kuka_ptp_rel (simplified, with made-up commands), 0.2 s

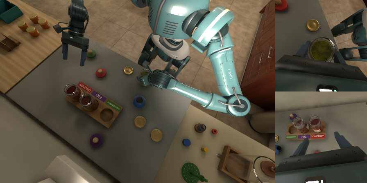R joints 102 54 -103 113 -114 50 44, 552 -164 1055, 63 29 -72, 43 -90 1, 86. L joints 57 60 -74 130 -84 60 -44, 293 87 936, -17 -62 -77, -97 25 1, 70. Torso joints 417. Base. Camera 594 319 1571, -29 -26 -92, -73 68 4

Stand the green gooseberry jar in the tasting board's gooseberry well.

R: PTP_REL {A1 0.03, A2 0.10, A3 0.01, A4 0.15, A5 -0.06, A6 0.02, A7 0.06}
L: PTP_REL {A1 1.88, A2 0.36, A3 1.59, A4 1.33, A5 1.43, A6 1.20, A7 2.03}
L: GRIP(58.6)
